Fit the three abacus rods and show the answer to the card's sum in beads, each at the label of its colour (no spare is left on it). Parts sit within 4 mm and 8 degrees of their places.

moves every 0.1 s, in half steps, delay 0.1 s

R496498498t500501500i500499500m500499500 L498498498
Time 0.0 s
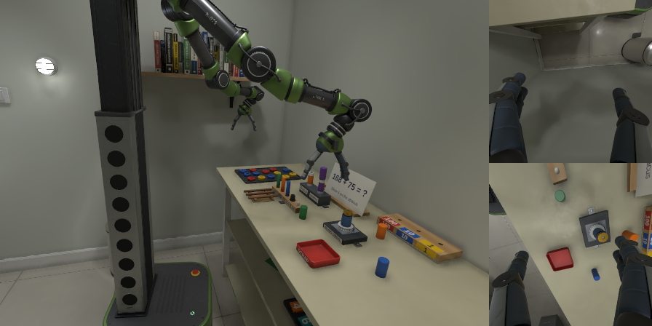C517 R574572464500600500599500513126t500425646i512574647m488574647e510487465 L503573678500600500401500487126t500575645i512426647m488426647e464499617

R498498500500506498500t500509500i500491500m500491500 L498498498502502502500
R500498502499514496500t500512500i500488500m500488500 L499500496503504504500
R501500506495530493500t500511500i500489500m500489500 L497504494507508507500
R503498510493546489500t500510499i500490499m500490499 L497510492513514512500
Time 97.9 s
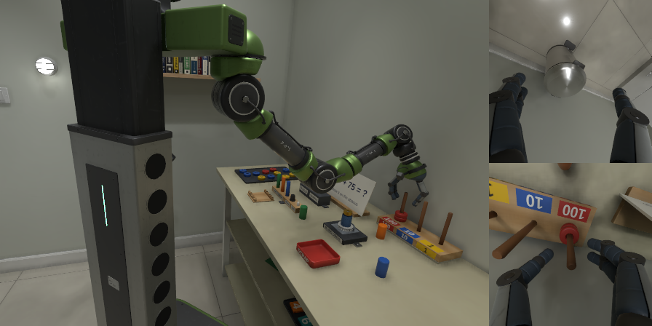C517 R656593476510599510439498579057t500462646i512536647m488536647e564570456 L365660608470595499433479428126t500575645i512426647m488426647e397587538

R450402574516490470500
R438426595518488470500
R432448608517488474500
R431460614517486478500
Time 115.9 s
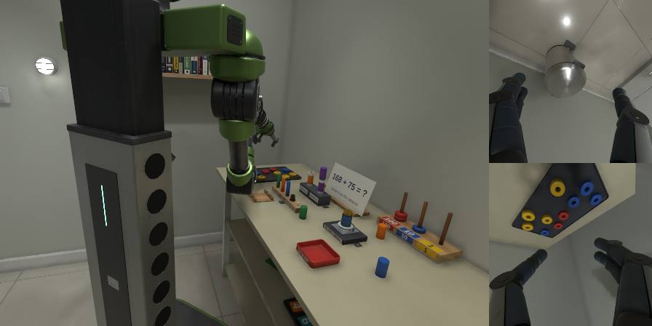C517 R528573579506574567405484527071t500455645i512543647m488544647e502588482 L365661609470596499433479428126t500575645i512426647m488426647e397587538

R433592568465490504500
R447606556459492503500
R456610545455494502500
R465604536451496502500
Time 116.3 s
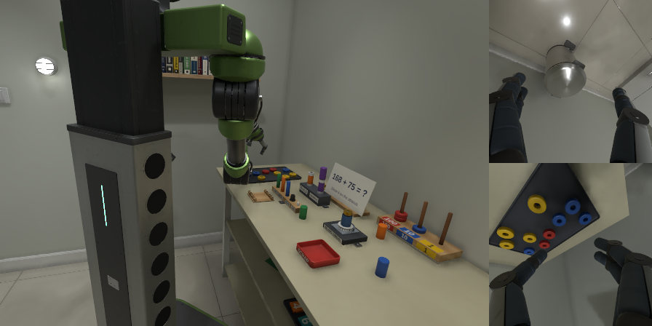C517 R517588590501586551404487525071t500455645i512543647m488544647e498582491 L365661609470596499433479428126t500575645i512426647m488426647e397587538

R472592529451496502500
R479572520458498501500
R486550512468498500500
R493528505480498499500
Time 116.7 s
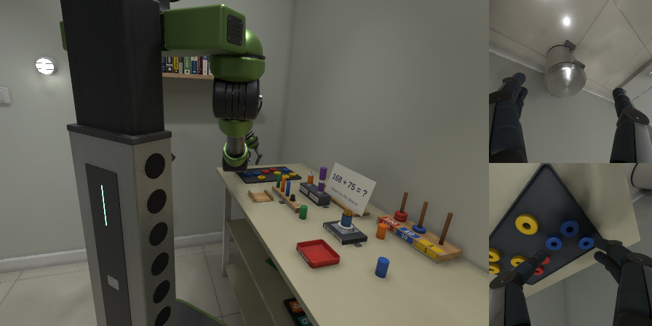C517 R512604595500597524404494526071t500455645i512543647m488544647e496571502 L365661609470596499433479428126t500575645i512426647m488426647e397587538

R498512500
hold
hold
hold
hold
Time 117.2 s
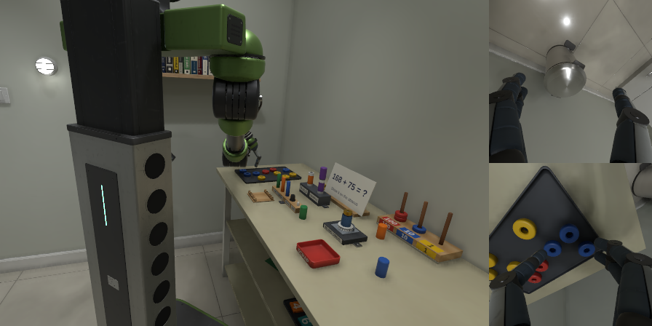C517 R511606595500598520403495525071t500455645i512543647m488544647e495569504 L365661609470596499433479428126t500575645i512426647m488426647e397587538

hold
hold
R502498496
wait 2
R500508500494500501500
R500516502488500500500
R498518504486500500500
R498514502488500500500
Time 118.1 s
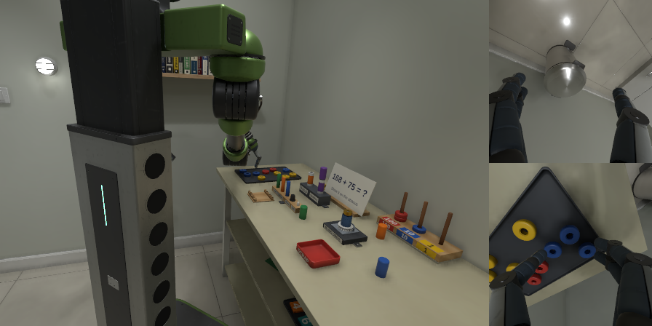C517 R511608596500599517403495526071t500455645i512543647m488544647e495567505 L365661609470596499433479428126t500575645i512426647m488426647e397587538

R498508500
R500504498496500499500
hold
hold
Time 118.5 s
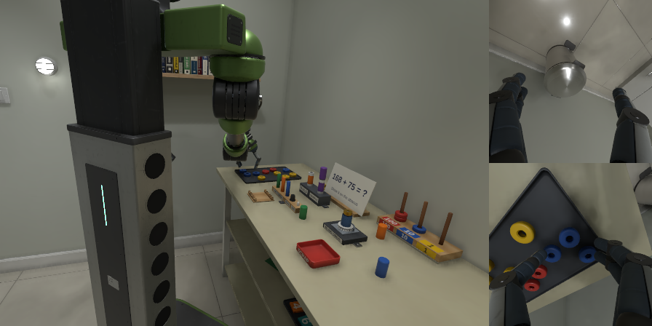C517 R511610596500599511403497526071t500455645i512543647m488544647e495564508 L365661609470596499433479428126t500575645i512426647m488426647e397587538

hold
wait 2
R501512496t500505500i500495500m500495500
R501526496
R501540496t500505500i500495500
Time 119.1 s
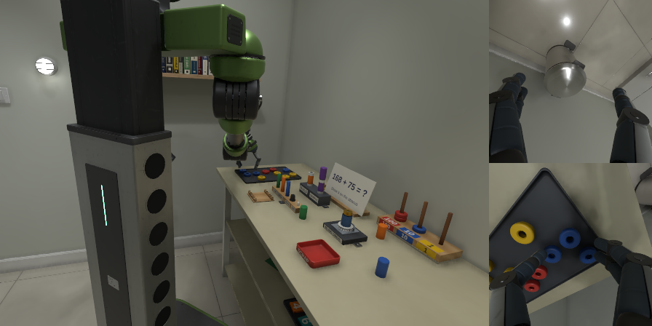C517 R511610596500599511403497526070t500456645i512543647m488543647e495564508 L365661609470596499433479428126t500575645i512426647m488426647e397587538

R502546498t500505500i500495500m500495500
R502542496t500505500i500495500m500495500
R502534496500500500500t500505500i500495500m500495500
R501522496t500505500i500495500m500495500
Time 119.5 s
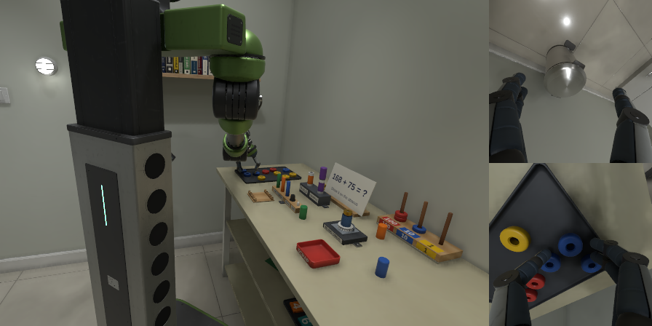C517 R511618596500599511403497526056t500463645i512536647m488537647e495564508 L365661609470596499433479428126t500575645i512426647m488426647e397587538

R500514498t500505500i500495500m500495500
Rt500505500i500495500m500495500
Rt500505500i500495500m500494500
Rt500505500i500495500m500494500
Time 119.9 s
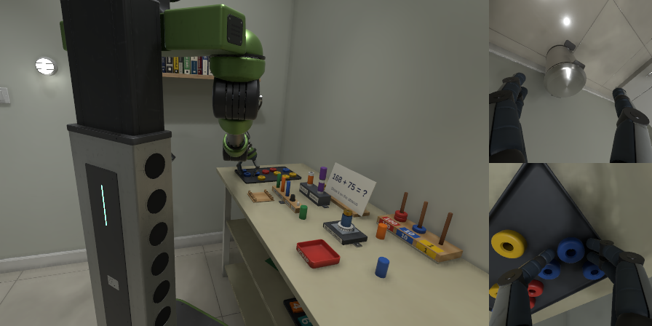C517 R511621596500599511403497526045t500469645i512531647m488531647e495564508 L365661609470596499433479428126t500575645i512426647m488426647e397587538

R501498496t500505500i500495500m500494500
Rt500505500i500495500m500494500
R501496496t500505500i500495500m500494500
R501484496502500500500t500499500i500499500m500494500
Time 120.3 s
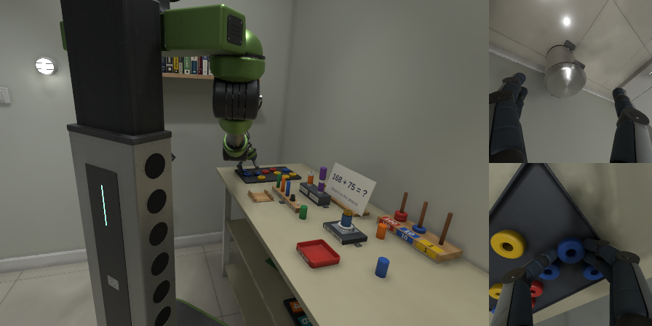C517 R511621596500599511403497526036t500473645i512527647m488525647e495564508 L365661609470596499433479428126t500575645i512426647m488426647e397587538

R503472494t500504499i500496499m500497499
R503472494t500509498i500493498m500495498
R502482496502500500500t500513496i500491497m500493497
hold
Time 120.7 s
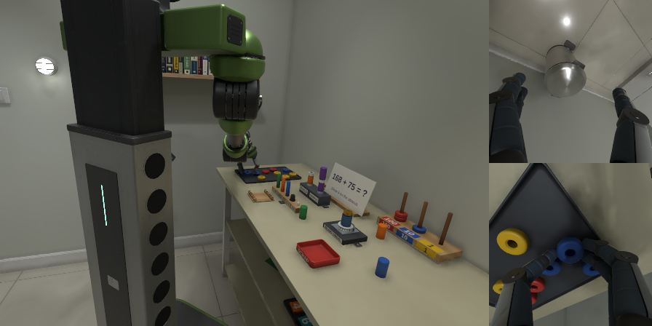C517 R511617596500599512403497526034t500474646i512525647m488524647e495565507 L365661609470596499433479428126t500575645i512426647m488426647e397587538

R500496498t500512496i500490497m500491497
Rt500511497
hold
hold
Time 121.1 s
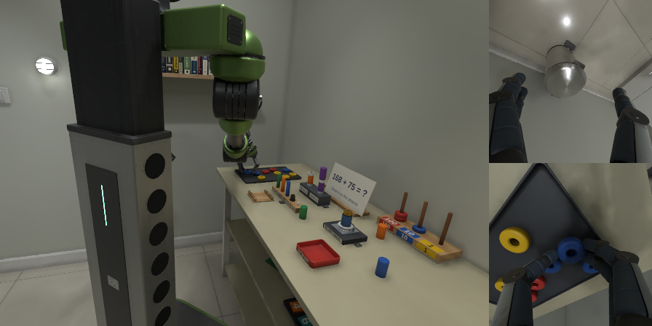C517 R511617596500599512403497526033t500475645i512526647m488524647e495565507 L365661609470596499433479428126t500575645i512426647m488426647e397587538

R512470485514502500500
R526444471528504500500
R544426451540506499500
R558422437545506498500
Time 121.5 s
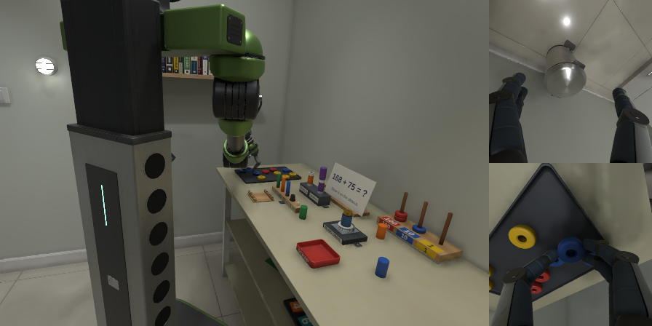C517 R514612594500598521404495527033t500475645i512526647m488524646e496570503 L365661609470596499433479428126t500575645i512426647m488426647e397587538

R570422426545506498500
R579420419541506497500
R583420416535508496500
R585418414531508494500
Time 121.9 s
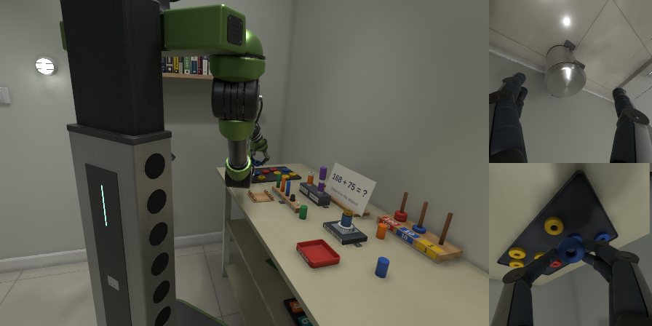C517 R527597581503588547405489528033t500475645i512526647m488524646e501587485 L365661609470596499433479428126t500575645i512426647m488426647e397587538

R585420414525506493500
R585420416523506491500
R585420416519508490500
R585422416517508490500
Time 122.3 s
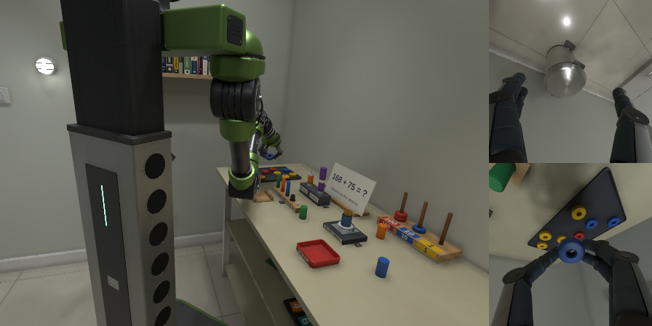C517 R539585570508582557405488530033t500475645i512526647m488524646e505591477 L365661609470596499433479428126t500575645i512426647m488426647e397587538

R588428412515510490500
R592436411511512489500
R596448407507514489500
R599460406503514490500
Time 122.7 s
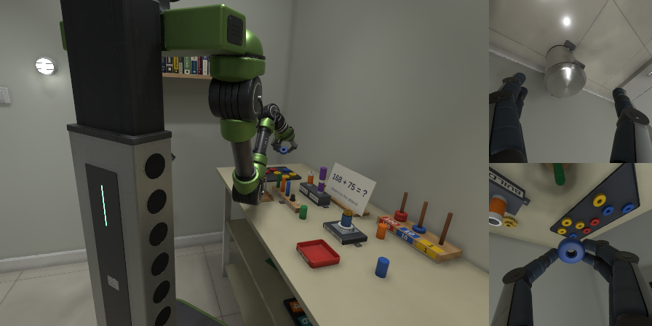C517 R554573556516576563407491534033t500475645i512526647m488524646e509593472 L365661609470596499433479428126t500575645i512426647m488426647e397587538

R601474404499516492500
R601486402497518492500
R603494402493518493500
R603498400491520495500
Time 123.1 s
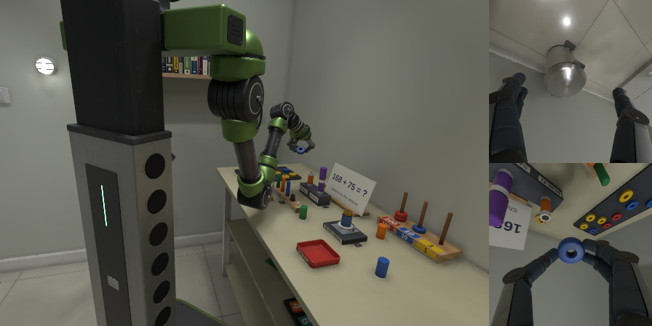C517 R573569538526575561410496544033t500475645i512526647m488524646e516595466 L365661609470596499433479428126t500575645i512426647m488426647e397587538

R603498402488520497500
R603498402488520497500
R603498402488520498500
R603498402486520500500
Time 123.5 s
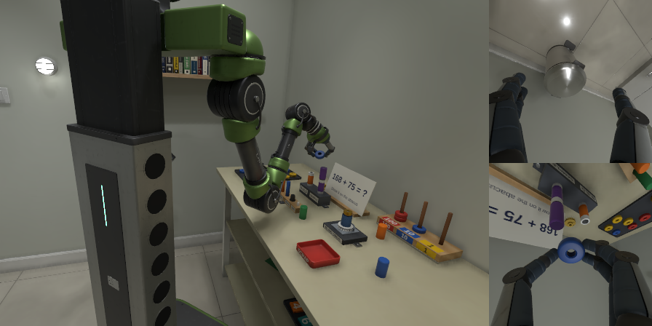C517 R589569524533578553415500552033t500475645i512526647m488524646e521594463 L365661609470596499433479428126t500575645i512426647m488426647e397587538

R603498402486520500500
R605498402486518502500
R605498402485518504500
R603498402483518506500
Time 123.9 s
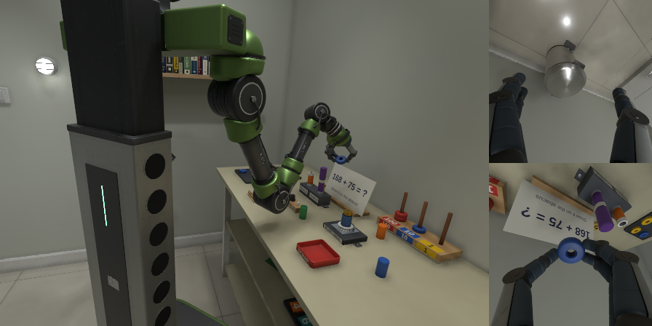C517 R608569506537583542421504562033t500475645i512526647m488524646e532592460 L365661609470596499433479428126t500575645i512426647m488426647e397587538

R603498402483518508500
R603496402483516508500
R605496402482514512500
R605498404482514514500
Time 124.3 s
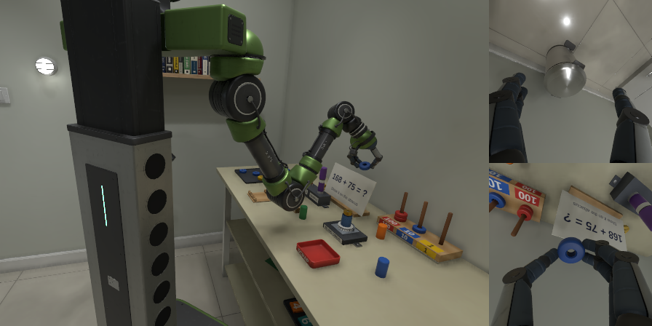C517 R626569490536588530427506568033t500475645i512526647m488524646e544586457 L365661609470596499433479428126t500575645i512426647m488426647e397587538

R605498402482514518500
R605498402481514520500
R605496402483514522500
R603496404485514526500
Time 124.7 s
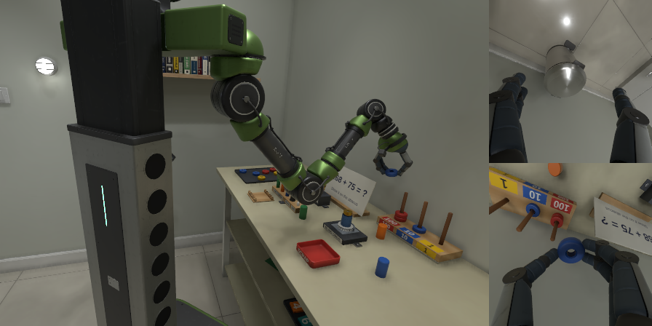C517 R641569476529594520431506572033t500475645i512526647m488524646e554580455 L365661608470596499433479428126t500575645i512426647m488426647e397587538

R596496411486514529500
R585496420488514529500
R564496440493510523500
R544496457494508515500
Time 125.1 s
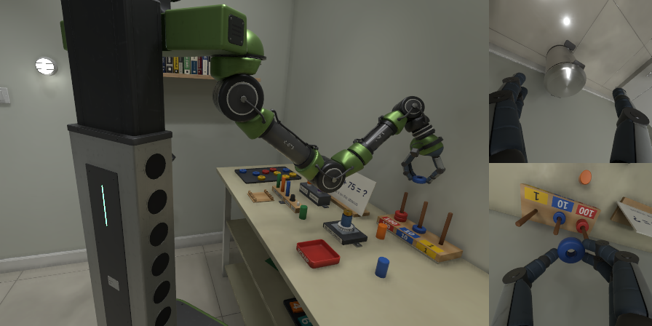C517 R657569461514599511437500577033t500475645i512526647m488524646e569566451 L365660608470595499433479428126t500575645i512426647m488426647e397587538

R526498473497504510500
R514498484497504506500
R507496491
R503498494
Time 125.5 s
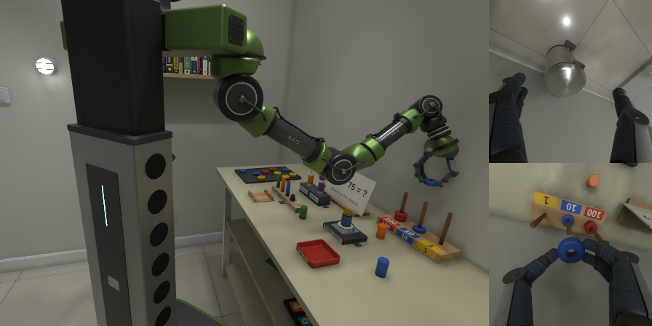C517 R662569456507599508439498579033t500475645i512526647m488524646e575558449 L365660608470595499433479428126t500575645i512426647m488426647e397587538

R501498496500500500500
hold
hold
hold
hold
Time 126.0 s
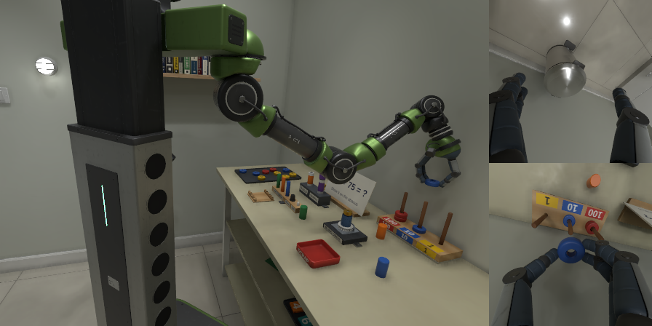C517 R662569456507599508439498579033t500475645i512526647m488524646e575558449 L365660608470595499433479428126t500575645i512426647m488426647e397587538

hold
hold
R496496499
hold
hold
R496498499
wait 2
R498510500
R498526500
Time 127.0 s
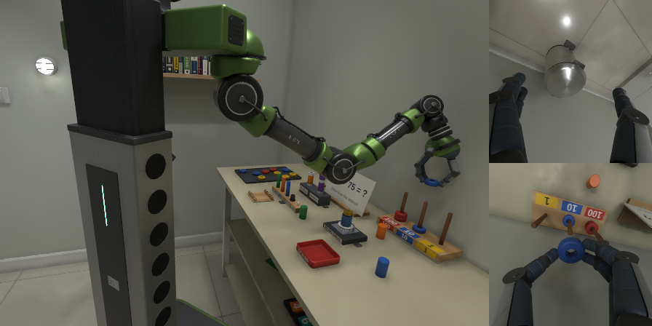C517 R662569456507599508439498579033t500475645i512526647m488524646e575558449 L365660608470595499433479428126t500575645i512426647m488426647e397587538

R498550502
R498568502
R498574502
R498568500
